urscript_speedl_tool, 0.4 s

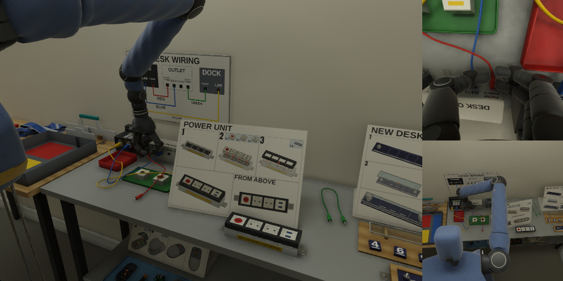R -271 554 1198, 12 99 0, -87 10 48, 6, tips 0 -15 158, 15 12 159, -15 15 160. Base. Camera 593, 0 38 92, 100 0 0

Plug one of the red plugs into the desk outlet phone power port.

speedl(in_tool([0.000, 0.000, 0.000, 0.00, 0.00, 0.00]), a=5)
rq_move(222)
set_thumb([0.000, -0.009, 0.001])
set_index([0.000, 0.000, 0.000])
set_middle([0.000, -0.001, 0.000])
set_base([0.000, 0.000, 0.000])
